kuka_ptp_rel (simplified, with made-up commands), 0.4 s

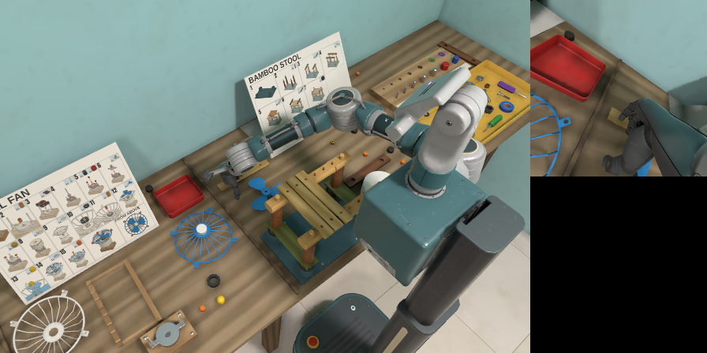R joints 79 0 -105 71 57 -72 91, 561 150 29, -20 3 -98, 97 -15 -20, 46, tips 15 4 123, 15 87 124, 6 43 74, -10 40 66, -22 39 59. Torso joints 708. Base. Camera -154 580 1181, 47 -38 -80, -62 -78 0

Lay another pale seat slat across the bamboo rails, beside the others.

PTP_REL {A1 -0.66, A2 -2.70, A3 1.00, A4 -7.02, A5 1.07, A6 1.45, A7 -4.35}
GRIP(48.1)
SET_index({index_x 0.6, index_y 2.3, index_z 1.5})
